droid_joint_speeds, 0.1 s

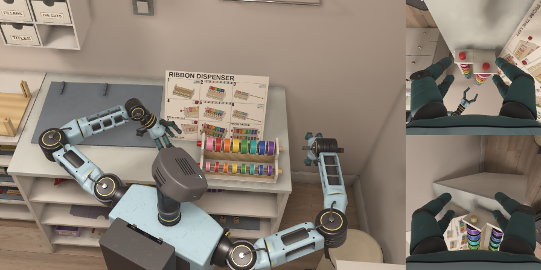R joints 109 50 -108 80 -80 53 3, 661 -258 152, 53 25 -81, -73 -34 -59, 74, tips 19 -46 131, 19 45 132, -19 46 131, -19 -45 131. L joints 110 85 -105 121 -66 61 57, 441 226 136, 26 -56 -79, 91 42 0, 75, tips 19 46 131, 19 -45 131, -19 -46 131, -19 46 131. Torso joints 570. Base. Camera -501 -384 1544, 57 29 -77, 48 -88 2

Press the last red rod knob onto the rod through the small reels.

done
